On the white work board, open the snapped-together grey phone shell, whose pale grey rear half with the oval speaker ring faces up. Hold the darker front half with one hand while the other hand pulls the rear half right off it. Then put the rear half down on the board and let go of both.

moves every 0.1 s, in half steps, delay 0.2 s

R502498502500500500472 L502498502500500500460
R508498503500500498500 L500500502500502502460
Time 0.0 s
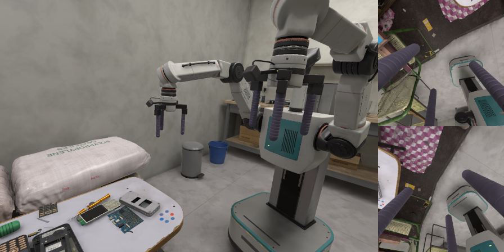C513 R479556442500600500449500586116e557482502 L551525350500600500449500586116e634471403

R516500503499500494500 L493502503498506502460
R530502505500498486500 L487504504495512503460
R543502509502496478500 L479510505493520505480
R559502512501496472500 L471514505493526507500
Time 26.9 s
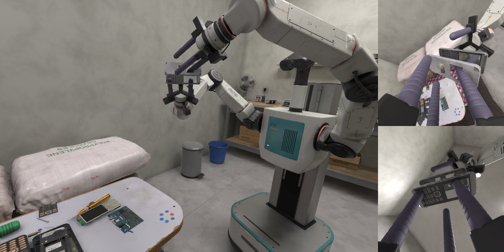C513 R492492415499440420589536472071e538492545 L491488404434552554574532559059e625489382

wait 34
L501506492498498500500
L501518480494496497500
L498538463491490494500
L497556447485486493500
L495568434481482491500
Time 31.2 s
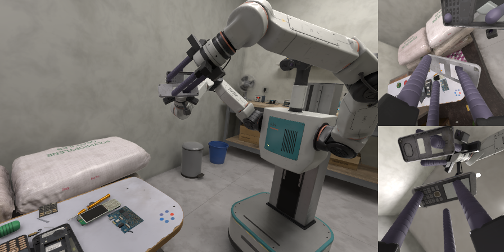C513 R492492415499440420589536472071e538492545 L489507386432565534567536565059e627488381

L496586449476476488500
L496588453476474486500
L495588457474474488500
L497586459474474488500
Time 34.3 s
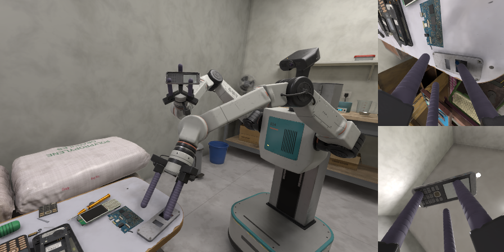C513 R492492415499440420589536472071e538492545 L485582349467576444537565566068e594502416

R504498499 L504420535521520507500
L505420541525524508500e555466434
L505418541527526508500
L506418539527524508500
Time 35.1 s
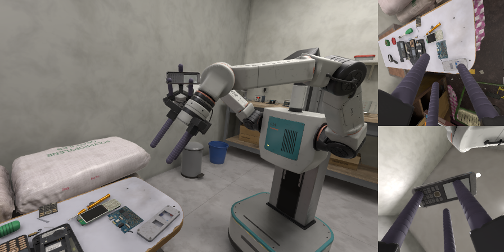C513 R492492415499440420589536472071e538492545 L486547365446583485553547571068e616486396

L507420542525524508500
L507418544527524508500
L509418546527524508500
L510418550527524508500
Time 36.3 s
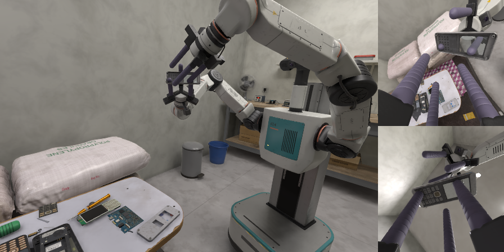C513 R492492415499440420589536472071e538492545 L490495401443561555580525555068e617492386

L504488511504504501500
L505492505
hold
hold
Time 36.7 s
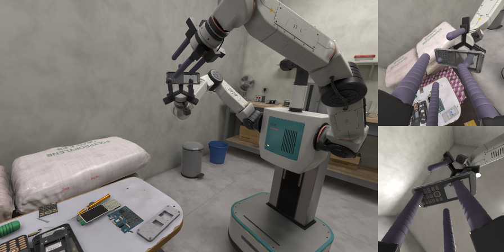C513 R492492415499440420589536472071e538492545 L491490406445557561582523552068e614493389

hold
L504506511
L502514523
L503520531502500502500
L503522533
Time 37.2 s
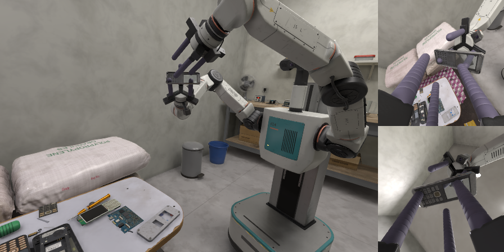C513 R492492415499440420589536472071e538492545 L491490406445557561582523552068e614493388

L504516525
L503510517
L503506509
hold
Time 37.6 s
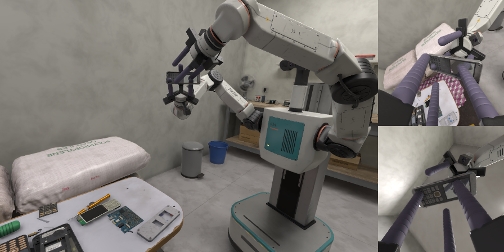C513 R492492415499440420589536472071e538492545 L491494413444556561582524552068e619491386

hold
L504498501500500500483
L504498501
hold
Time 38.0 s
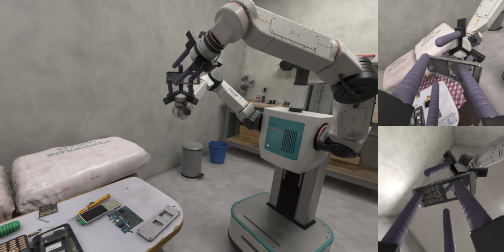C513 R492492415499440420589536472071e538492545 L491495414445556561582524552068e620490386

hold
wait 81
R502498500500500500517
hold
hold
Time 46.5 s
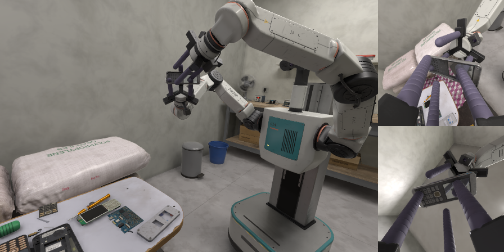C513 R492492415499440420589536471071e538492545 L491495414445556561582523552059e620490386

hold
hold
L503494496
L504490488
L502490476498502500500
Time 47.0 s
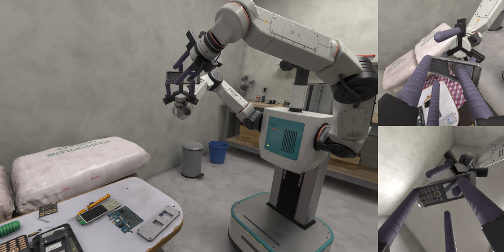C513 R492492415499440420589536472088e538492545 L491495414445556561582523552059e620490386

L500494464496502501500
L498512451491504503500
L498532441485506504500
L494556436481508505500
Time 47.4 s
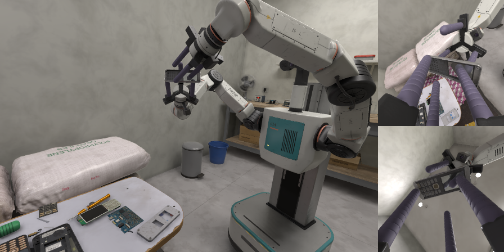C513 R492492415499440420589536471088e538492545 L491494409445557561582524551059e617492386

L492574436477510504500
L489586442475510504500
L484590449473510506500
L480592458472512508500
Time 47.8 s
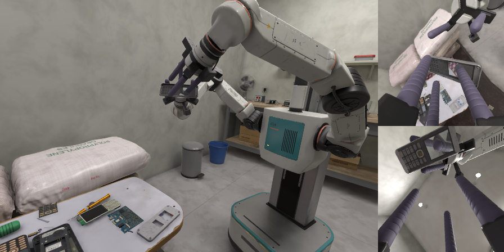C513 R492492415499440420589536471088e538492545 L489508393447565555585535540059e612498385

L475596468470512507500
L470598475470512507500
L467598478468512507500
L467598480468512507500
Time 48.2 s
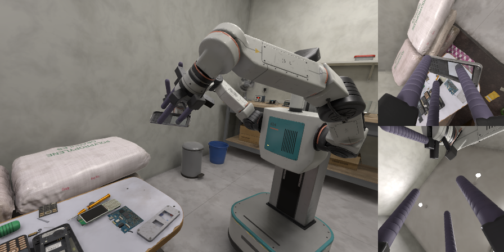C513 R492492415499440420589536471088e538492545 L483529385448573546586546524059e609505383

L467598480470512507500
L467598480470512507500
L467598478470512507500
L467596480470512507500
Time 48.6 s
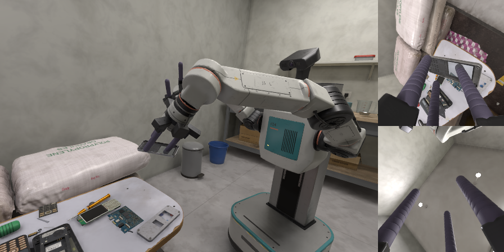C513 R492492415499440420589536471088e538492545 L475552380449579534585553504059e603511384

L469594481470510507500
L474586484475508506500
L482578489481508505500
L489562492489504504500
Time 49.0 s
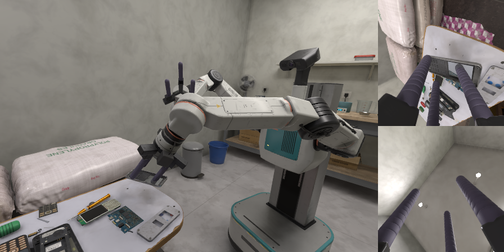C513 R492492415499440420589536471088e538492545 L468571376448582522582556486059e597520386

L497544495
L502524498498500502500
L504510501498500502510
L504502503500500500509
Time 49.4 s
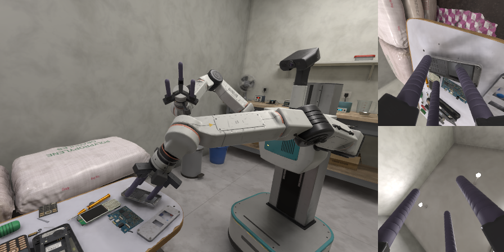C513 R492492415499440420589536472088e538492545 L465586374446583517580556478059e595526387

hold
hold
hold
hold
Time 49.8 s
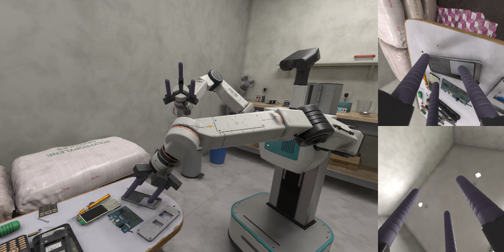C513 R492492415499440420589536471088e538492545 L465587374446583516580556477067e595526387

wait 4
L504492499
L504480499
L512460500
L524444502e520470487
L542430501e539450474
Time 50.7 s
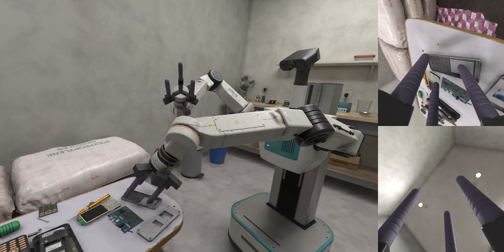C513 R492492415499440420589536472088e538492545 L465586374446583516580556477068e595525387

R504498499 L557428501
L562432502
L559442501
L544460501
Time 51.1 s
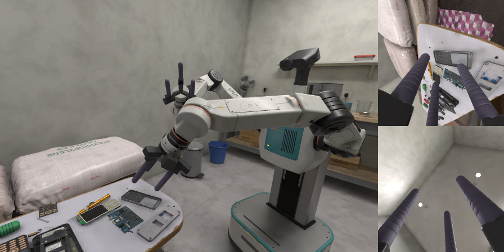C513 R492492415499440420589536472088e538492545 L471574374446583516580556477068e604513381

L528476501
L514488500
hold
R502498502
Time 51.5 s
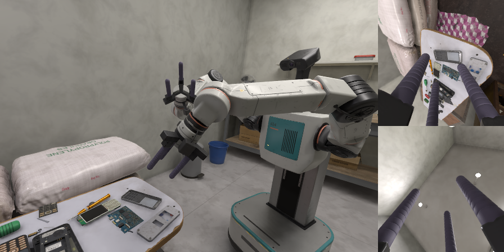C513 R492492415499440420589536471088e538492545 L482563374446583516579556477068e614503378

hold
hold
hold
hold
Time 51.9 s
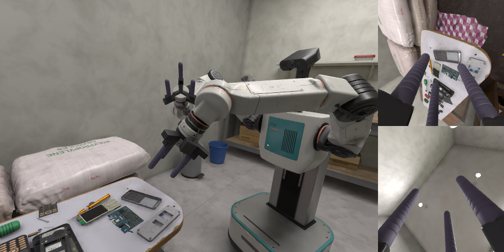C513 R492492415499440420589536472088e538492545 L482562374446583516580556477068e614503378

hold
hold
hold
hold
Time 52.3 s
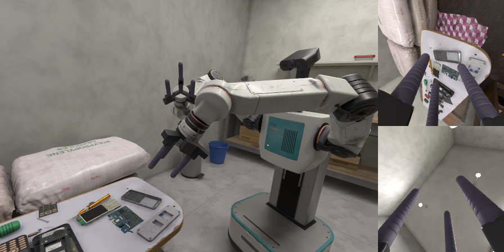C513 R492492415499440420589536472088e538492545 L482562374446583516580556477068e614503378

done
